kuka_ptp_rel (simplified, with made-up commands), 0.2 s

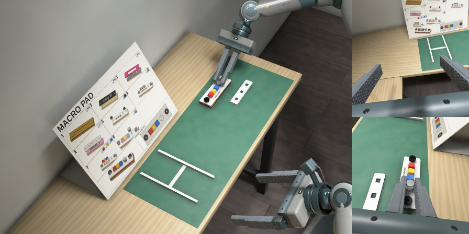R joints 101 97 -110 103 -48 52 -66, 508 -510 49, 48 61 -63, 79 -61 0, 18. L joints 89 50 -45 138 -102 88 48, 534 152 320, 69 -43 -58, -57 -82 -7, 128. Torso joints 565. Base. Camera 721 806 1423, -2 -64 -76, -100 8 -4

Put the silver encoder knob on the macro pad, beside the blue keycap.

R: PTP_REL {A1 -0.39, A2 -0.18, A3 -0.46, A4 -0.09, A5 0.34, A6 -0.66, A7 -0.67}
R: GRIP(0.0)
